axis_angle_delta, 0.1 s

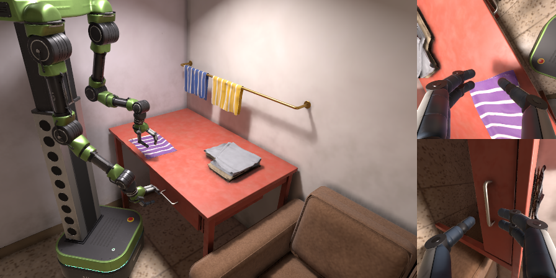R 444 -128 728, 56 63 -54, 36 40 84, 40, tips 0 -29 145, 12 28 147, -12 28 146. L 334 149 892, 48 3 -88, -87 -14 -48, 40, tips 0 29 146, 12 -28 147, -12 -28 146. Base. Camera 893 -1285 1747, -13 87 -47, 99 17 4

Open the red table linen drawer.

right position: 0.4 0.0 -0.4; rotation: -0.04 0.09 0.99 0.9; gripper: 4.0; thumb: 0.0 0.0 0.0; index: 0.0 0.0 0.0; middle: 0.0 0.0 0.0
left position: 0.0 0.0 0.0; gripper: 4.0; thumb: 0.0 0.0 0.0; index: 0.0 0.0 0.0; middle: 0.0 0.0 0.0
base: 0.0 0.0 0.0
